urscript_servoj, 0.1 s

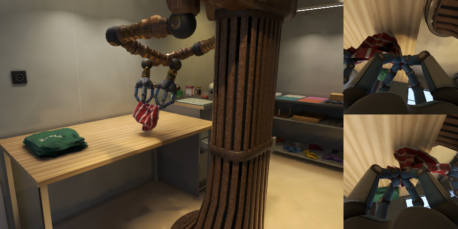R joints 27 82 -105 89 99 -66 -77, 655 18 1019, -18 28 -94, -69 65 32, 13, tips 0 -18 175, 12 1 173, 1 15 173, -13 0 172. L joints 13 89 -116 122 72 -88 159, 471 15 1018, 17 28 -94, -67 -67 -32, 6, tips 0 14 173, 12 1 172, 0 -12 173, -15 1 174. Torso joints 495. Base. Camera -684 1085 1319, 69 -69 -22, -71 -70 0
servoj([0.4668, 1.4278, -1.8263, 1.5614, 1.7317, -1.1433, -1.3411]) # right
rq_move(238) # right
set_thumb([0.000, -0.018, 0.175]) # right
set_index([0.012, 0.001, 0.173]) # right
set_middle([0.001, 0.015, 0.173]) # right
set_ring([-0.013, 0.000, 0.172]) # right
servoj([0.2200, 1.5572, -2.0248, 2.1253, 1.2565, -1.5308, 2.7675]) # left
rq_move(247) # left
set_thumb([0.000, 0.014, 0.173]) # left
set_index([0.012, 0.001, 0.172]) # left
set_middle([0.000, -0.012, 0.173]) # left
set_ring([-0.015, 0.001, 0.174]) # left
set_torso([0.495])
set_base([0.000, 0.000, 0.0000])

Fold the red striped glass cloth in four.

servoj([0.4694, 1.4159, -1.8441, 1.5523, 1.7101, -1.1399, -1.3453]) # right
rq_move(255) # right
set_thumb([0.000, 0.004, 0.160]) # right
set_index([-0.017, 0.000, 0.149]) # right
set_middle([0.000, -0.017, 0.149]) # right
set_ring([0.016, 0.000, 0.150]) # right
servoj([0.2127, 1.5293, -2.0365, 2.1029, 1.2293, -1.5139, 2.7656]) # left
rq_move(255) # left
set_thumb([0.000, -0.005, 0.160]) # left
set_index([-0.019, 0.000, 0.149]) # left
set_middle([0.000, 0.018, 0.149]) # left
set_ring([0.018, 0.000, 0.148]) # left
set_base([0.000, 0.000, -0.0002])
